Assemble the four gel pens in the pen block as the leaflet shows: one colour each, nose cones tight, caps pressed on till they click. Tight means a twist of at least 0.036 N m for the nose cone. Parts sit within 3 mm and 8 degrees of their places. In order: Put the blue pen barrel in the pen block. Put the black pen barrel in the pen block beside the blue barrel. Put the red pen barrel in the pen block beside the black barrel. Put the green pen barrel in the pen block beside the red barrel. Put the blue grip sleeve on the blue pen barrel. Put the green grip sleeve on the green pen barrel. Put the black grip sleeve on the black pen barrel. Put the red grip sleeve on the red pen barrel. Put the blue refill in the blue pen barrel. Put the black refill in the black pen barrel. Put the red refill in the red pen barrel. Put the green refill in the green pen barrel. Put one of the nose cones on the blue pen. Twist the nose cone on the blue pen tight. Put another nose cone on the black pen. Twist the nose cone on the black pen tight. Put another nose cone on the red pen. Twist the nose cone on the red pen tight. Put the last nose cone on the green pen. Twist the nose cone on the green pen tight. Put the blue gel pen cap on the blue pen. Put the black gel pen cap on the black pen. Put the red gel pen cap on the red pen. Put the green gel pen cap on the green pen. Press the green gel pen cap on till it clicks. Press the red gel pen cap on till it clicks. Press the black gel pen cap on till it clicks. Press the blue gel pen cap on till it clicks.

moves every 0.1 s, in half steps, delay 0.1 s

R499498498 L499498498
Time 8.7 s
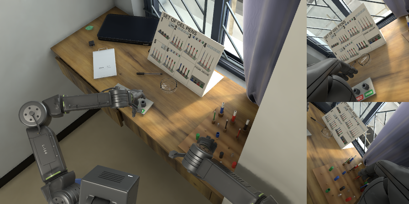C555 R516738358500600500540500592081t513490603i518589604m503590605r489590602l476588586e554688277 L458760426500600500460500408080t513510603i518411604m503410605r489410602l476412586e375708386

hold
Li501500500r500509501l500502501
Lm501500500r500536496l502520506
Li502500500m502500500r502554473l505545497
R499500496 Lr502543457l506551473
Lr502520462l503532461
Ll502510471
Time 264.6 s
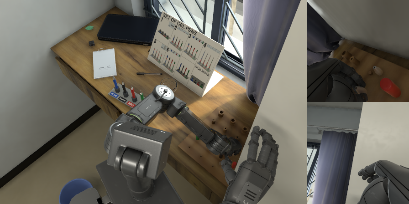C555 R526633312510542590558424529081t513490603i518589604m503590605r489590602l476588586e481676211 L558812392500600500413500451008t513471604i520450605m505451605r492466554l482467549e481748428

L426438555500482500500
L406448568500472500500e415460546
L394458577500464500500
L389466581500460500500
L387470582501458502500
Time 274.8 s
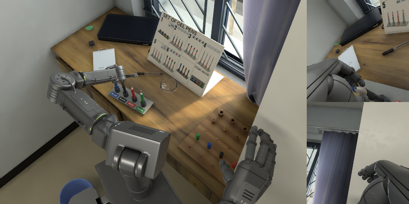C555 R525633312510542590558424529081t513490603i518589604m503590605r489590602l476588586e481676211 L432791486500600500545500411011t513473605i520450606m505449605r492466555l482467550e395711419

Lt500497500i500507500m500505500
Lt500501500i500501499m500503500
L501500496500498500500t501494498i499503498m500501499r500500499
Lr500500498l500500499
Ll500500498
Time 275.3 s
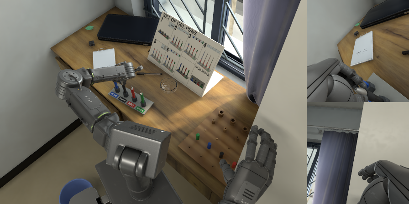C555 R525633312510542590558424529081t513490603i518589604m503590605r489590602l476588586e481676211 L432791485500600500565500424007t512472605i520453606m505452606r492466555l482467550e397712422

Lt501495499r500500498
L501498497500514500500
L501498497500538500500
L499498498500570500500
L499498498500598500500
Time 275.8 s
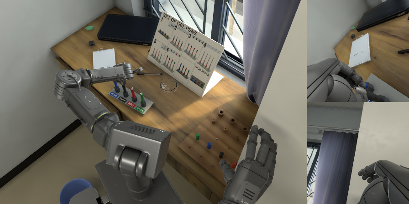C555 R525633312510542590558424529081t513490603i518589604m503590605r489590602l476588586e481676211 L432791486500600500550500413007t512471605i520452606m505451605r492466553l482467548e395710419

L499498496500618500500
L499500496500628500500
L499498498500612500500e496452482
L500498500502584499500
L500498500501558497500
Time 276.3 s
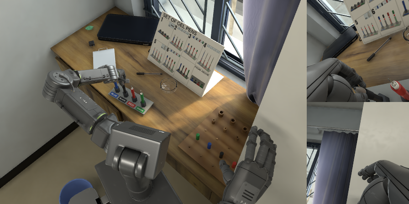C555 R525633312510542590558424529081t513490603i518589604m503590605r489590602l476588586e481676211 L432791485499600499473499404007t513471605i520452606m505451605r492466553l482467548e392702414

L499498503502542499500e533458520
L499496503502538499500e508490505
L501496502502536499500
L500498500502538499500
L499498498500552500500e456584472
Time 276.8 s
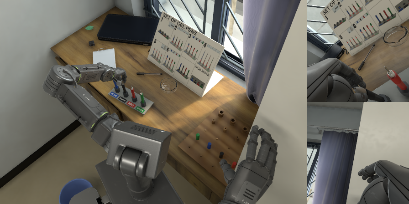C555 R526633312510542590558424529081t513490603i518589604m503590605r489590602l476588586e481676211 L431791486499600500449500414007t513471605i520452606m505451605r492466553l482467548e394699415

L501500497498574501500
L503500497500594500500
L506500498499612498500
L506500498499624498500
L504498501499630498500
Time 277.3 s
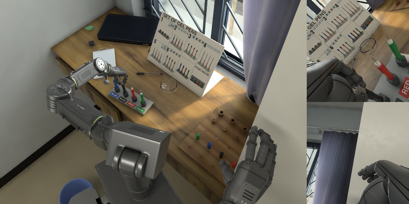C555 R525633312510542590558424529081t513490603i518589604m503590605r489590602l476588586e481675211 L431791485499600500410499456007t513471605i520452606m505451605r492466553l482467548e388718412

L504498501502620499500t500497499i500503499
L503496501502574499500t500499500i500501500m500501500
L502496499501516502500t500501500i500499500m500499500
L499498498499454503500t500501500i500498500m500498500
L498500494499412503500t500502500i500498500m500497500
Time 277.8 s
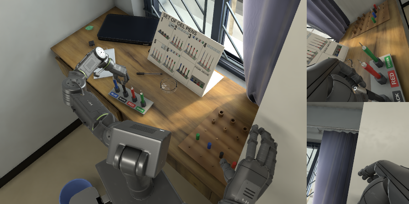C555 R526633313510542590558424529081t513490603i518589604m503590605r489590602l476588586e481676211 L432791486500600500400500506009t513472605i521451606m505450605r492466553l482467548e397724421

L498498494500388500500t500503500i500497500m500497500
L501496496502382499500t500505500i499493500m500495500r500500501
L502494499502388499500i499495500r500500502l500500501
L502496499504398499500e496400489
L504496501504412499500l500500502e521392511
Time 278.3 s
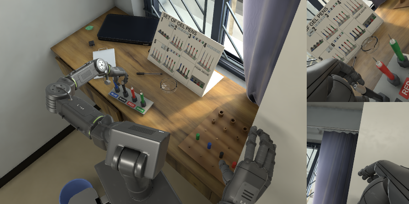C555 R525633312510542590558424529081t513490603i518589604m503590605r489590602l476588586e481676211 L431791486499600499426499433020t513477605i520444606m505444605r492466554l482467548e388714411

L506498498504430499500r500500501e539398524
L509498497501444497500e544420528
L509500495499454496500e530452519
L507500495499456496500e508488505
L503500497499452498500e489516493
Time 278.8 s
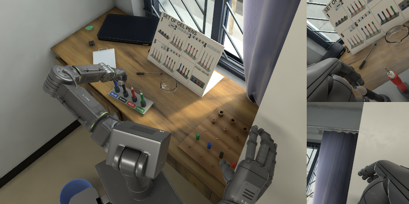C555 R525633312510542590558424529081t513490603i518589604m503590605r489590602l476588586e481676211 L432791485499600500457499409020t513477605i520444606m505444605r492466555l482467550e394699415

L500498500502430499500
L500498500503404501500t500496500i500505500m500503500
L503496501503386501500t500494500i500507500m500505500
L503494501503386501500t500494500i500507500m500505500
L504496501503416501500t499494500i500508500m500506500
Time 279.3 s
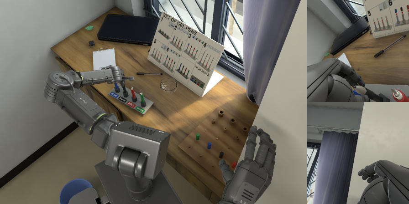C555 R525633312510542590558424529081t513490603i518589604m503590605r489590602l476588586e481676211 L432791485500600500523500403010t513473605i520450606m505448605r492466555l482467550e392707416

Lt499494500i500508500m500506500
Lt500499500i500503499m500506500
Lt501494498i499505498m500502499
Lr500500499l500500499
Lr500500498l500500498
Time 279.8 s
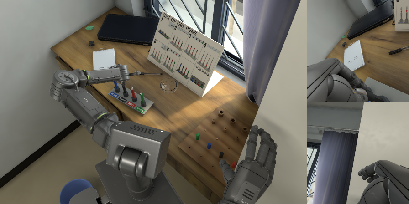C555 R525633312510542590558424529081t513490603i518589604m503590605r489590602l476588586e481676211 L432791485500600500542500409006t511473605i520456606m506452606r492466555l482467550e394709418

Lt502492498m500502499
L501498497500504500500i500501499r500499498l500499498
L499498498500524500500
L499498498500550500500
L499500498500586500500
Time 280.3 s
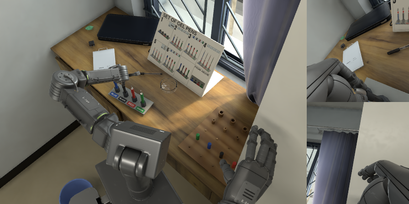C555 R525633312510542590558424529081t513490603i518589604m503590605r489590602l476588586e481676211 L432791485500600500532500405006t511473605i520456606m506452605r492466552l482466547e393708417

L499500498498608501500
L499498498500598500500
L499498498502572499500
L502498499502550499500
L499498498500540500500
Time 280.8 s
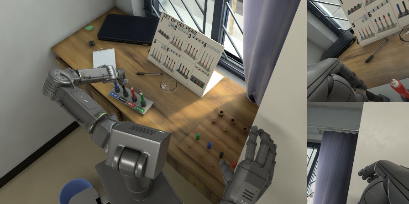C555 R525633312510542590558424529081t513490603i518589604m503590605r489590602l476588586e481676211 L432791485499600500472500404006t512473605i520456606m506452605r492466552l482466547e393700414

L500498500500538500500e533464520
L498498501502536499500e506496504
L499498503502536499500
L498498501502544499500
L499500498500562500500e450596469
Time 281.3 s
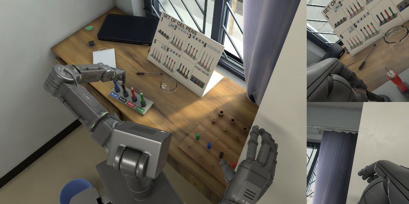C555 R526633312510542590558424529081t513490603i518589604m503590605r489590602l476588586e481676211 L431791486499600500448500415006t512472605i521455606m506452606r492466552l482466547e392702414

L501500496500576500500
L503500497497592499500
L503500497497610499500
L504500499499626498500
L502500499500636500500t502493498i499503499
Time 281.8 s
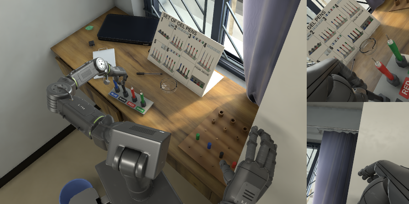C555 R525633312510542590558424529081t513490603i518589604m503590605r489590602l476588586e481676211 L431791485499600500406499466006t512472605i521455606m506452606r492466552l482466547e390721414

L503498501500618500500t502496499i499502499m500501499
L503496501500568500500t500499500i500500501m500500501
L502498499500506500500t500501500i500499500m500499500
L499500496500446500500t500501500i500498501m500498500e459490464
L498498494501406502500t500502500i500498501m500497500
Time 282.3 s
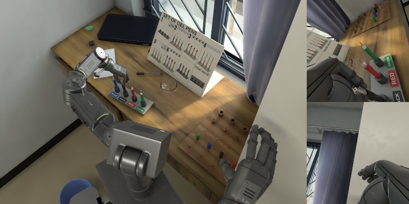C555 R526633313510542590558424529081t513490603i518589604m503590605r489590602l476588586e481676211 L432791486500600500400500503009t512474605i521453607m506451606r492466552l482466547e397724421

L498496494500386500500t500502499i500497500m500497500
L501494496500382500500t500506500i499491500m500493500r500500501l500500501
L501496497502388499500t500504500i500490499r500500502
L502496499502398499500t500502500i500489498l500500501
L504496501504418499500t500499499i500493498m500500499l500500501e526398514
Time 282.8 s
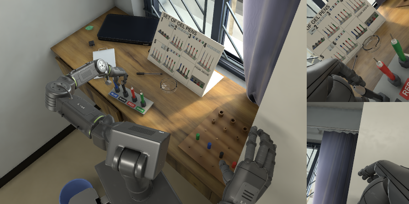C555 R525633312510542590558424529081t513490603i518589604m503590605r489590602l476588586e481676211 L431791485498600499423498436021t512478605i520446608m506444606r492466553l482466548e388715412

L506498498503440497500i500499499r500501502l501501502
L508498497501458497500i500502500e544428527
L505500496499466498500e546442528
L504500494499470498500
L505500496499470498500
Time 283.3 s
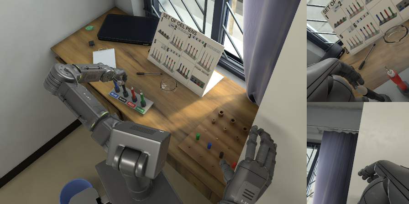C555 R525633312510542590558424529081t513490603i518589604m503590605r489590602l476588586e481676211 L431791486499600500454500411020t512477604i520444606m506444605r492467556l483467550e395697416

L504498499501468497500e476528486
L500498500500462500500
L500498500500438500500
L502498499500410500500t500498500i500504499m499502500
L504496501503390501500t500496500i500507499m499504500
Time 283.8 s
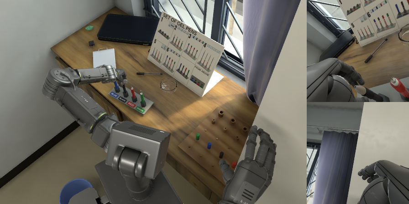C555 R525633312510542590558424529081t513490603i518589604m503590605r489590602l476588586e481676211 L432791485500600499483499401020t512477604i520444606m506444605r492467556l483467550e392701414

L504496501503388501500i500506500
L504496501503418501500t500496500i500504500m500504500
L504498499501454502500t500496500i500505500m500504500
Li500505500m500504500
Lt501500500i499505500m500504500
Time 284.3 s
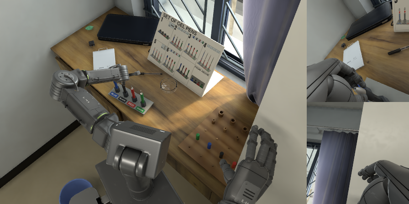C555 R525633313510542590558424529081t513490603i518589604m503590605r489590602l476588586e481676211 L432791486500600500542500409008t512472604i521452605m505450605r492467556l483467550e394709418

Lt501497499i499501499m500500499
Lt501495498r499500498l500500499
L499500498500504500500t500495499l500500498
L499500498500524500500m500501500r500500498
L499498498500552500500t500498500r500499498
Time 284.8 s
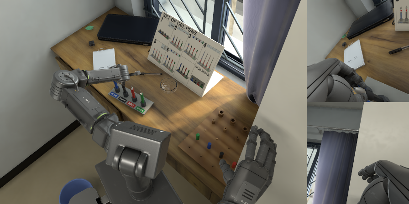C555 R525633312510542590558424529081t513490603i518589604m503590605r489590602l476588586e481676211 L432791485500600500541500409007t513471604i520452605m505449604r491467554l482467548e395709418

L501498497500586500500
L501500497500608500500
L499498498500596500500
L499498498502572499500r500500499l500499499
L500498500501550497500
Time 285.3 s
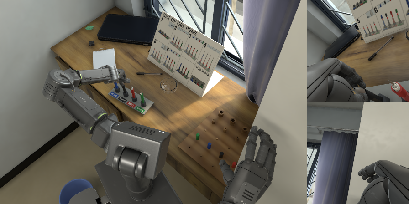C555 R525633312510542590558424529081t513490603i518589604m503590605r489590602l476588586e481676211 L432791485499600499483499401007t513471604i520452605m505450605r492466553l482467548e392703414

L502498499499540498500
L500498500500536500500e533462520
L497496503503532501500e500500500
L499498503503534501500e470540481
L500498500502540499500t499497499
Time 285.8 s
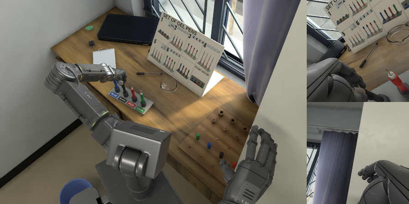C555 R525633312510542590558424529081t513490603i518589604m503590605r489590602l476588586e481676211 L431791486499600500456500410008t513472605i520452605m505450605r492466552l482466547e396696417

L501500496498556501500e452586468
L503500497497572499500
L505500496497586499500
L506500498499604498500
L506500498499622498500
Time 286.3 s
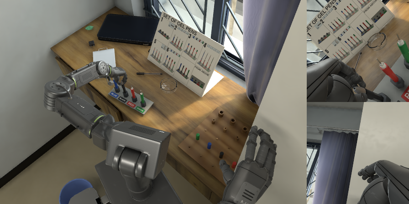C555 R525633312510542590558424529081t513490603i518589604m503590605r489590602l476588586e481676211 L431791485499600499417499444007t512471604i520452605m505450605r492466552l482466547e388718411

L504498499500634500500
L504498501502630499500t499498500e584518584
L503496501t500499500i500501500
L502496499500526500500t500501500i500499500m500499500
L501498497498460501500i500498500m500498500
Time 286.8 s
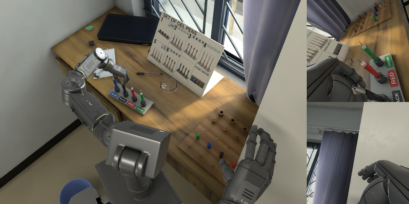C555 R525633313510542590558424529081t513490603i518589604m503590605r489590602l476588586e481676211 L432791486500600501401500513008t512472605i520451605m505450605r492466552l482466547e399724423

L501498496498416501500t500502500i500497500m500497500
L498498494500390500500t500503500i500497500m500497500
L499496496502382499500t500504500i500495500m500496500r500500501l500500501
L501496497502386499500r500500502
L502494499502394499500t501502500i500497500l500501502
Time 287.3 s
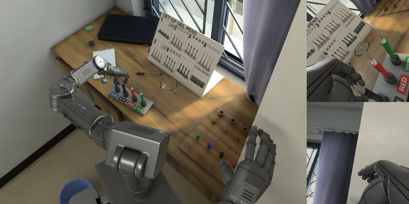C555 R525633312510542590558424529081t513490603i518589604m503590605r489590602l476588586e481676211 L431791485499600499416499446017t512476604i520446605m505445605r492466553l482466548e388717412

L504496499502412499500r500500502l500501502e523392511
L506496498504434499500e535406521
L508498497501452497500r500500501e544422527
L507500495501462497500r500500501e546438528
L507500495499466498500e522472513
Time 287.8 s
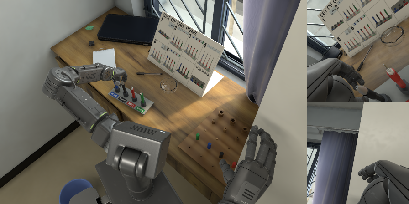C555 R525633312510542590558424529081t513490603i518589604m503590605r489590602l476588586e481676211 L431791486499600500450500414019t513476604i520445605m505445605r492466555l482467550e393701414

L505500496499466498500e494506496
L504498499499466498500
L500498500502454499500
L499498498500428500500
L500498500503402501500t500496500i500505500m500503500
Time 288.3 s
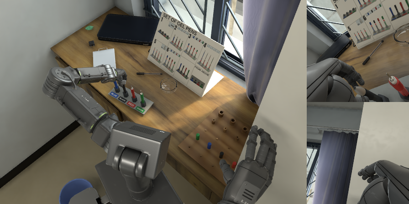C555 R525633312510542590558424529081t513490603i518589604m503590605r489590602l476588586e481676211 L432791485500600499480499402019t513476604i520445605m505445605r492466555l482467550e392703414

L503496501503386501500t500495500m500504500
L504496501503394501500i500505500
L504498501501428502500t500496500i500506500m500504500
L502500499501464502500t500496500i500505500m500504500
L501500497t500499500i500503500m500504501
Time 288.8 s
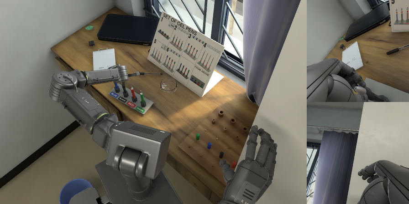C555 R525633312510542590558424529081t513490603i518589604m503590605r489590602l476588586e481676211 L432791486500600500540500408008t513472605i521451606m505450605r492466555l482467550e394709417

Lt500501499i499500499m500504500
Lt501495498i499504498m500501499
Li499504499m500499499r500500498l501500499
L502498499500508500500l501499498
L502498499500532500500r500500497
